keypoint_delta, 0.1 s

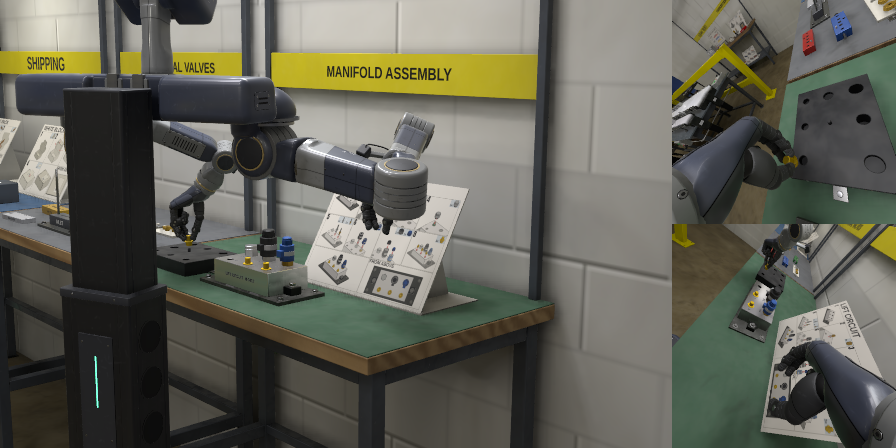R 93 372 1993, 0 100 -1, -45 1 89, 43, tips 15 18 124, 24 75 125, 6 76 125, -10 40 66, -22 39 59. L -377 469 2379, 0 100 0, 95 0 -31, 5, tips 15 -36 124, 24 -56 125, 7 -56 126, -10 -40 63, -21 -39 57. Base. Camera 571, 0 18 98, 100 0 0

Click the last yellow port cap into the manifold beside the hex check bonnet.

R500500499498500505502500497t500500500m500500500r500500499l500500499 L534484466493501498506501500t501489496i499506498m499508496r500500498l501499498 B500500500
